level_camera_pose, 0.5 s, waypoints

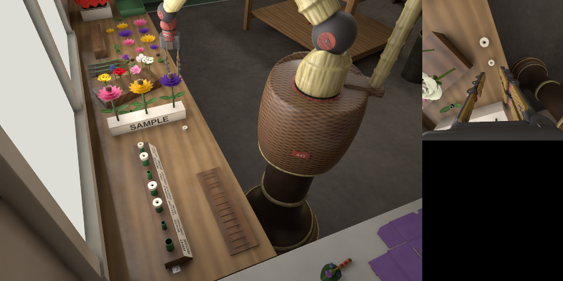R -183 813 1241, 1 100 -2, 100 -1 4, 36. Base. Camera 1772, 0 73 68, 100 0 0
R454703560501600498600499504036 B500500500

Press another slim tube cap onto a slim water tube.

R454712562501600500600499505036
